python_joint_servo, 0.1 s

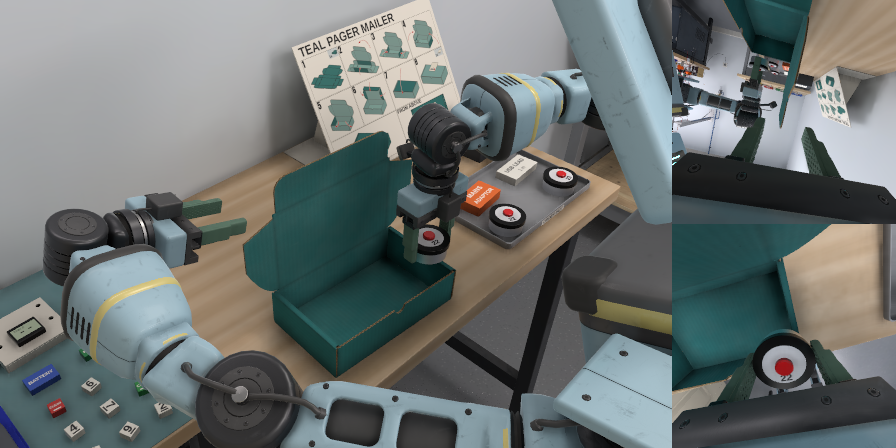R joints 115 21 -93 94 -87 89 -102, 489 -62 110, 0 -1 -100, -10 -100 1, 69. L joints 102 35 -63 41 145 -94 98, 624 234 255, -9 -96 -26, 100 -9 -2, 50. Torso joints 450. Base. Camera 0 658 824, 55 -56 -62, -71 -70 1
right.servo_j([2.005, 0.369, -1.616, 1.639, -1.514, 1.554, -1.775])
right.gripper.move(0.069)
left.servo_j([1.788, 0.611, -1.107, 0.714, 2.522, -1.649, 1.718])
left.gripper.move(0.050)
torso.move(0.450)
base.move(0.000, 0.000, 0.000)

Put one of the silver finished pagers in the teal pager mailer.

right.servo_j([2.004, 0.260, -1.635, 1.556, -1.512, 1.528, -1.751])
right.gripper.move(0.063)
left.servo_j([1.786, 0.612, -1.107, 0.719, 2.523, -1.646, 1.719])
